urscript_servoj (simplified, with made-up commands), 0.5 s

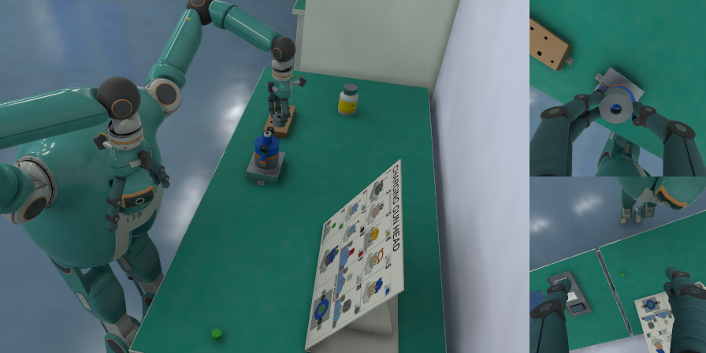R joints -6 147 55 101 -34 95 140, 322 -187 395, 0 0 -100, 0 100 0, 126, tips 0 -75 146, 12 74 147, -12 74 147. L joints 58 128 -51 115 119 -77 147, 301 498 201, 0 -1 -100, 75 -67 1, 37, tips 0 27 145, 12 -27 146, -12 -27 146. Torso joints 466. Base. Camera 867 -711 1067, -35 69 -64, 88 47 3
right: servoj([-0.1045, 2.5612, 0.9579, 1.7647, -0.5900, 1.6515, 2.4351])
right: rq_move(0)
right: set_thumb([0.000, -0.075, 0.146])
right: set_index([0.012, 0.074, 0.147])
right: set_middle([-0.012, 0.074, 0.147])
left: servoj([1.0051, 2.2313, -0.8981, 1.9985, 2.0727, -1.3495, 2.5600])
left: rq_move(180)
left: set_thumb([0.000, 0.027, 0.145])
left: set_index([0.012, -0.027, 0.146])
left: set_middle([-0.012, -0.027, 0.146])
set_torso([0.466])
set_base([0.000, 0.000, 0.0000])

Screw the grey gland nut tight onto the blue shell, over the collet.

right: servoj([-0.1034, 2.5594, 0.9581, 1.7660, -0.5904, 1.6513, 2.4356])
left: servoj([1.0007, 2.2985, -0.9074, 2.1598, 2.0893, -1.2723, 2.6950])
left: rq_move(210)
left: set_thumb([0.000, 0.014, 0.141])
left: set_index([0.012, -0.017, 0.144])
left: set_middle([-0.012, -0.017, 0.144])
set_base([0.000, 0.000, -0.0001])
